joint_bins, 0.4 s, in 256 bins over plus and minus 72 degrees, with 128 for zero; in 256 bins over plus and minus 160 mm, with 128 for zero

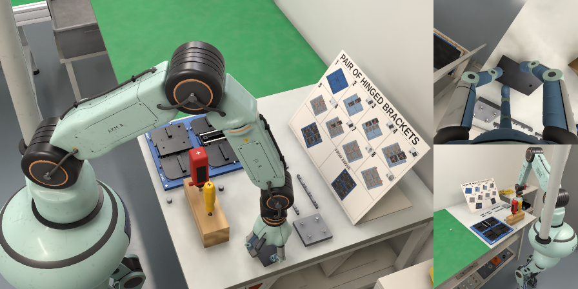R joints 25 44 108 -3 22 -118, 418 -219 822, -1 -6 -100, -11 99 -6, 41, tips 0 -15 146, 31 18 147, -30 17 148. Torso joints 310. Base. Camera 72 -754 1927, 24 63 -74, 93 -36 -1

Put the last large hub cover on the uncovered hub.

128 128 128 128 128 128 44 128 128 128 125 127 128 131 127 128 128 128 128 128
